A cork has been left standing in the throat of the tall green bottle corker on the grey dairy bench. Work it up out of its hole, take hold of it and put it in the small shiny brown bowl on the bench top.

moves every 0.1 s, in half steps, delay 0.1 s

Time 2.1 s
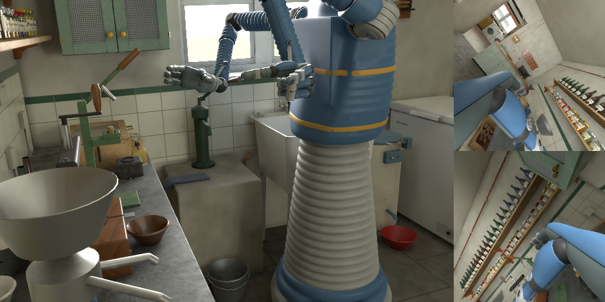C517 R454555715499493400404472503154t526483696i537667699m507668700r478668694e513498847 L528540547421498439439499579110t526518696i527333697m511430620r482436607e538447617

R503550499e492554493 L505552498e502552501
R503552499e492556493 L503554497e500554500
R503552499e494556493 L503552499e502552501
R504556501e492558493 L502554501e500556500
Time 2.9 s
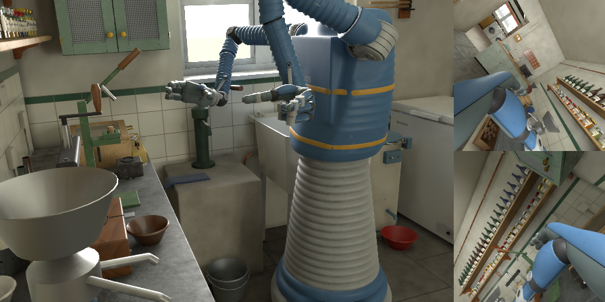C517 R454573714500493400404471502154t526483696i537667699m507668700r478668694e513517847 L529559547421498439439499579110t526518696i527333697m511430620r482436607e538465617

R503556508e494554493 L504550501e501552498
R503558510e495556496 L502550505e500554500
R504558510e495556496 L500550504e500554500
R504556510e495554496 L502546505e502550501
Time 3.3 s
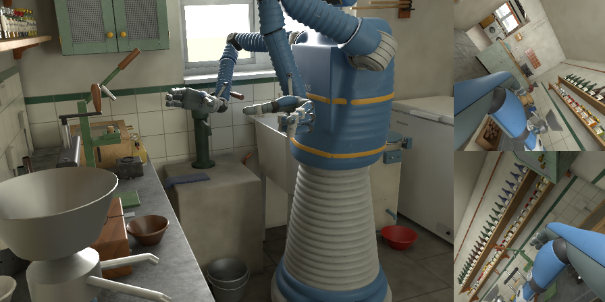C517 R454583713500493400404471502154t526483696i537667699m507668700r478668694e513528847 L529569547421498439439499579110t526518696i527333697m511430620r482436607e539476618

R502550512e497552497 L502540505e506544500
R502542512e500544500 L502530505e509532499
R502528512e498532499 L502518505e507520499
hold
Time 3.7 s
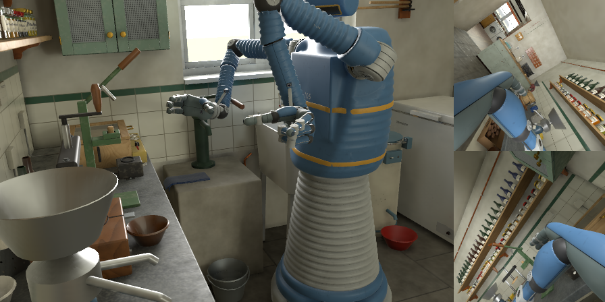C517 R454589713500493400404471502154t526483696i537667699m507668700r478668694e514534847 L529576547421498439439499579110t526518696i527333697m511430620r482436607e539481618

hold
hold
R503508510
hold
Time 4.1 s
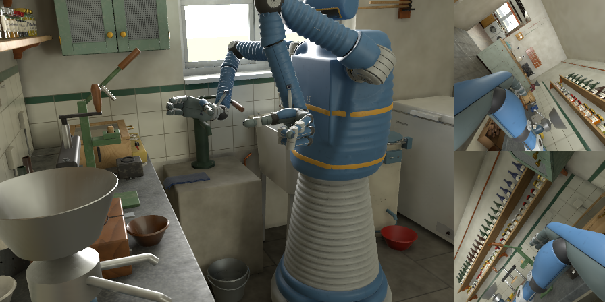C517 R454590714500493400404471502154t526483696i537667699m507668700r478668694e514536848 L528577547421498439439499579110t526518696i527333697m511430620r482436607e540482618

hold
L474496511500506496500t500493502i500507502
L444496521499514491500t500489502i500512503
L411494529500524485500t500490501i500511502
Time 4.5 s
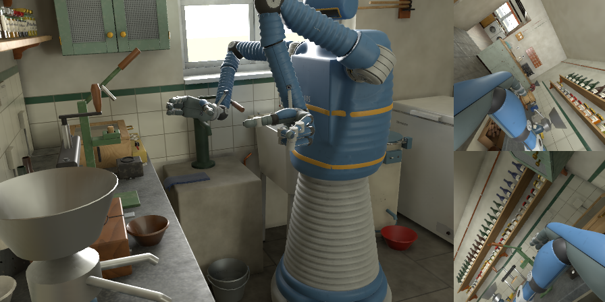C517 R454591714500493400404471502154t526483696i537667699m507668700r478668694e514536848 L528577547420499440440499580108t527516697i527335698m511430620r482436607e540482618

L399492531499530480500t500488500i500513500e521468506
L395490531498536478500t500490500i500510500e529462481
L399492531497538475500t500489500i500510500e530460480
L405492527497540475500t500489500i500511500e531460493
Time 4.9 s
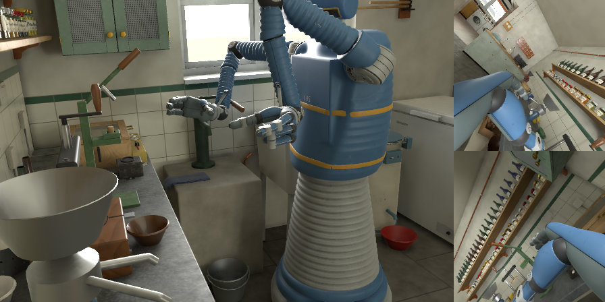C517 R454591714500493400404471502154t526483696i537667699m507668700r478668694e514536848 L511577552412507453453505588082t527500698i527353700m511430620r482436607e543477620

L410492526497540475500t500490500i500510500e529456507
L415490524500540474500t500490500i500510500e533458509
L419488524500538474500t500491500i500511500
L422490523498538473500t500491500i500511500
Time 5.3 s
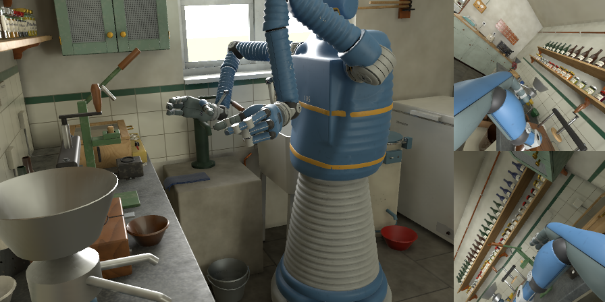C517 R454591714500493400404471502154t526483696i537667699m507668700r478668694e514536848 L494577557405519474476511596063t527487698i527366700m511430620r482436607e548470620

L423490521498538473500t500491500i500511500
L421490520498538473500t500491500i500512500
L421490520498538473500t499491500i500513500
L421488520497536475500t500490500i500506500e536468486
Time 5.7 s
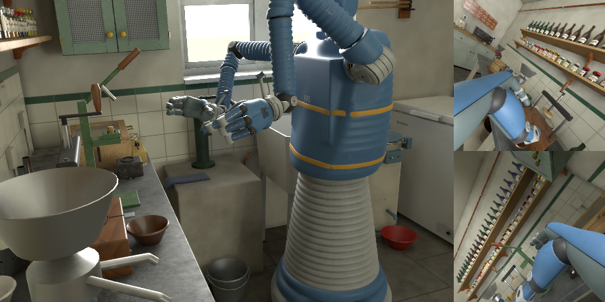C517 R454591714500493400404471502154t526483696i537667699m507668700r478668694e514536848 L479578562406533495500514599044t527475698i527381700m511430620r482436607e555463619

L421488520497536475500t500489500i500506500e533472483
L418488521498536473500t500498499i500505499e531476476
L417488519498536473500t501490498i502515497m500500497r500500497e529480466
L416488521498536473500t500498500i500503500m500499500r500500499e526488457
